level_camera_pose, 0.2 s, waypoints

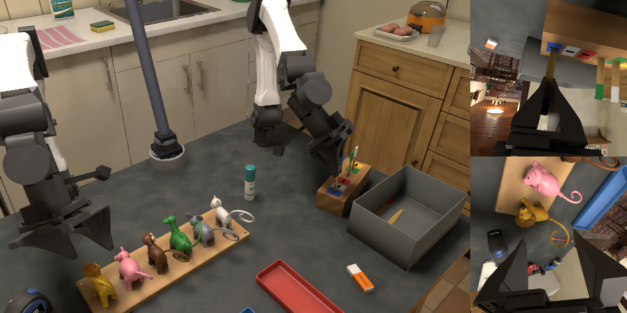R -251 511 469, 32 85 -42, 92 -39 -9, 75. L 232 527 721, 61 66 -44, 59 0 81, 11. Camera 637, 0 56 83, 100 0 0
R437628367532585458592461491075 L558632430561566456559500581011

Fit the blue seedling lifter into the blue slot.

L558632430561566456559500581001
